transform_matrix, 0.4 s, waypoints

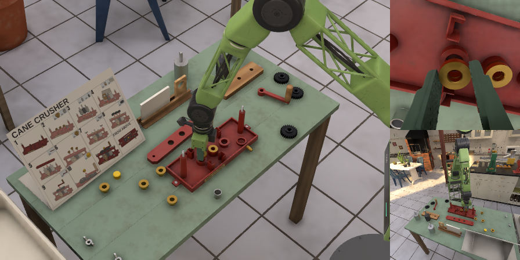R 784 0 51, 0 0 -100, -2 -100 0, 33. Base. Camera 538 1164 1499, 15 -65 -74, -97 -23 1
matrix: 1.000 -0.024 -0.002 0.784 -0.024 -1.000 -0.002 0.000 -0.002 0.002 -1.000 0.051; gripper: 0.033
base: 0.000 0.000 0.000

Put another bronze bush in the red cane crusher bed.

matrix: 1.000 -0.024 0.000 0.785 -0.024 -1.000 -0.002 0.000 0.000 0.002 -1.000 0.049; gripper: 0.022
